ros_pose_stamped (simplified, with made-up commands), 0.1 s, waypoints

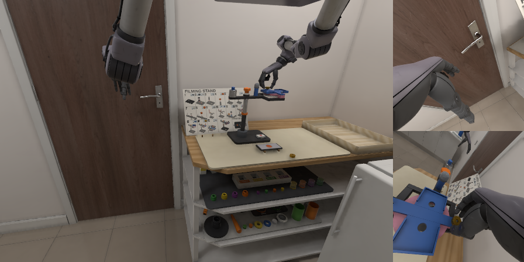R 580 -377 302, 0 0 -100, 26 97 0, 29, tips 15 25 125, 22 68 125, 5 68 126, -11 40 66, -27 38 59. L 593 424 272, 0 0 -100, -100 0 0, 96, tips 15 12 123, 26 -105 124, 5 -106 125, -16 -106 122, -40 -102 103. Base. Camera -417 247 471, 91 -18 -38, -19 -98 1
right_pose: {position: {x: 0.5795, y: -0.3770, z: 0.3022}, orientation: {x: -0.129, y: -0.992, z: -0.001, w: 0.000}}
right_gripper: {position: 0.0285}
right_thumb: {thumb_x: 0.0148, thumb_y: 0.0248, thumb_z: 0.1247}
right_index: {index_x: 0.0224, index_y: 0.0681, index_z: 0.1255}
right_middle: {middle_x: 0.0050, middle_y: 0.0684, middle_z: 0.1259}
right_ring: {ring_x: -0.0113, ring_y: 0.0398, ring_z: 0.0662}
right_little: {little_x: -0.0271, little_y: 0.0377, little_z: 0.0592}
left_pose: {position: {x: 0.5925, y: 0.4244, z: 0.2722}, orientation: {x: -0.707, y: 0.707, z: 0.000, w: 0.000}}
left_gripper: {position: 0.0960}
left_thumb: {thumb_x: 0.0150, thumb_y: 0.0120, thumb_z: 0.1231}
left_index: {index_x: 0.0259, index_y: -0.1054, index_z: 0.1244}
left_middle: {middle_x: 0.0050, middle_y: -0.1062, middle_z: 0.1253}
left_ring: {ring_x: -0.0161, ring_y: -0.1064, ring_z: 0.1217}
left_little: {little_x: -0.0397, little_y: -0.1020, little_z: 0.1032}
base: {forward: 0.0000, left: 0.0000, turn_left: 0.000}

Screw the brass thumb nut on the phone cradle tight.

right_pose: {position: {x: 0.5800, y: -0.3773, z: 0.3014}, orientation: {x: -0.132, y: -0.991, z: 0.003, w: 0.000}}
right_gripper: {position: 0.0175}
right_thumb: {thumb_x: 0.0148, thumb_y: 0.0310, thumb_z: 0.1247}
right_index: {index_x: 0.0213, index_y: 0.0625, index_z: 0.1255}
right_middle: {middle_x: 0.0050, middle_y: 0.0622, middle_z: 0.1259}
right_ring: {ring_x: -0.0114, ring_y: 0.0398, ring_z: 0.0663}
right_little: {little_x: -0.0274, little_y: 0.0376, little_z: 0.0593}
left_pose: {position: {x: 0.5921, y: 0.4245, z: 0.2719}, orientation: {x: -0.707, y: 0.707, z: 0.000, w: 0.000}}
